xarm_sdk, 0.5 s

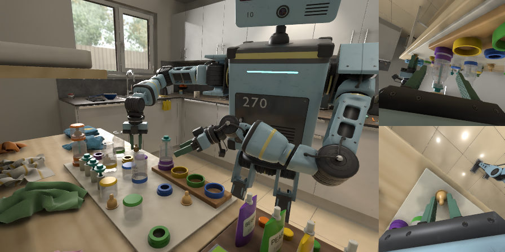R 252 -555 32, 1 0 -100, -60 80 -1, 25. L 313 -257 104, 29 -81 -51, 95 33 1, 72. Base. Camera 907 128 380, -83 -49 -25, -51 86 3
right.set_servo_cartesian([252.1, -554.5, 32.2, -179.6, 0.1, -143.0])
right.set_gripper_position(196)
left.set_servo_cartesian([312.9, -257.1, 103.9, 178.6, 59.4, 107.8])
left.set_gripper_position(557)
base.move(0.0, 0.0, 0.0)

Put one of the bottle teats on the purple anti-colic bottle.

right.set_servo_cartesian([253.0, -552.1, 46.0, -179.5, 0.1, -142.7])
right.set_gripper_position(190)
left.set_servo_cartesian([312.9, -257.2, 103.8, 178.6, 59.3, 107.9])
base.move(0.1, 0.0, 0.0)
